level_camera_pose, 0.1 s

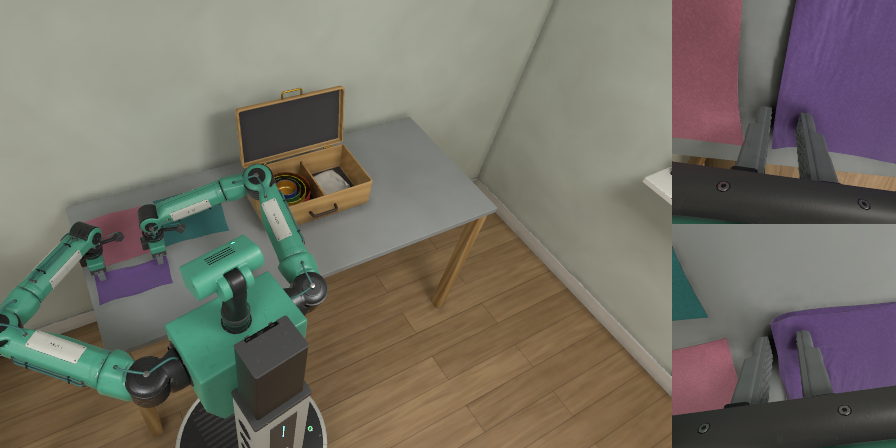R -471 1476 1087, -1 100 -1, 44 -1 -90, 22. L -643 1476 1005, 0 100 0, 44 0 -90, 22. Base. Camera 2293, 8 75 66, 99 -11 0
R382869522499600499544499410022 L339869501500600500544500410022 B500500500

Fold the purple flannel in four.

R382868523500600499544499410032 L338868503501600500544500410032
